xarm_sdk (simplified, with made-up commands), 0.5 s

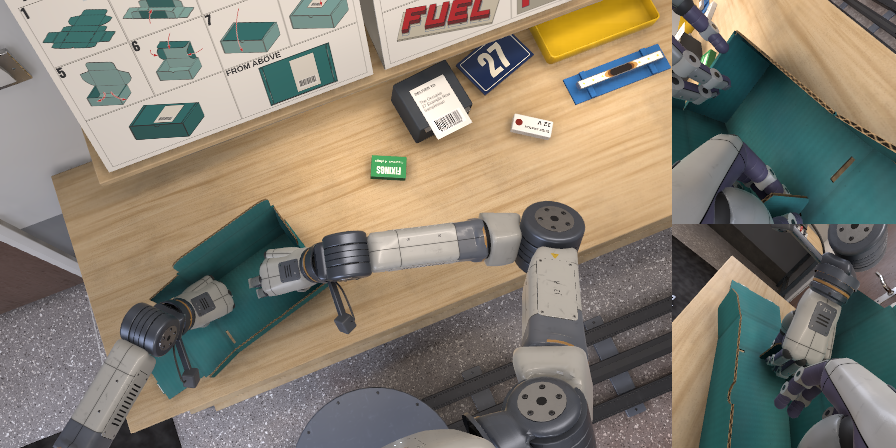R 443 -27 97, 13 -1 -99, 32 95 3, 50, tips 15 14 124, 24 79 125, 6 80 125, -10 40 66, -21 39 59. L 481 116 18, 17 12 -98, -2 99 12, 0, tips 15 -38 124, 17 -51 125, 5 -49 122, -12 -46 120, -20 -46 107. Base. Camera 220 -25 1332, 22 -11 -97, -48 -87 -1
right.set_servo_cartesian([443.2, -26.9, 96.5, 178.2, 7.0, 161.1])
right.set_gripper_position(443)
right.move_thumb(14.8, 14.3, 124.4)
right.move_index(23.7, 79.0, 125.0)
right.move_middle(5.9, 79.6, 125.3)
right.move_ring(-9.8, 39.8, 66.3)
right.move_little(-21.4, 38.6, 59.1)
left.set_servo_cartesian([480.6, 116.2, 18.2, 173.0, 10.1, 180.0])
left.set_gripper_position(0)
left.move_thumb(15.2, -38.3, 123.8)
left.move_index(16.8, -50.7, 124.8)
left.move_middle(4.9, -49.1, 122.4)
left.move_ring(-11.9, -46.3, 120.2)
left.move_little(-20.3, -46.4, 107.3)
base.move(0.0, 0.0, 0.0)

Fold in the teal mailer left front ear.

right.set_servo_cartesian([465.1, -13.8, 37.4, 180.2, 10.2, 165.3])
right.move_thumb(14.6, 13.9, 124.3)
right.move_index(23.7, 79.2, 124.9)
right.move_middle(6.0, 79.9, 125.1)
right.move_ring(-9.9, 39.9, 65.9)
right.move_little(-21.3, 38.9, 58.6)
left.set_servo_cartesian([479.3, 121.2, -0.9, 172.2, 7.9, 180.3])
left.move_thumb(18.7, -65.7, 111.5)
left.move_index(19.7, -35.6, 118.2)
left.move_middle(5.0, -46.0, 121.1)
left.move_ring(-12.1, -46.1, 120.1)
left.move_little(-27.2, -47.5, 108.3)
base.move(0.0, 0.1, 0.0)
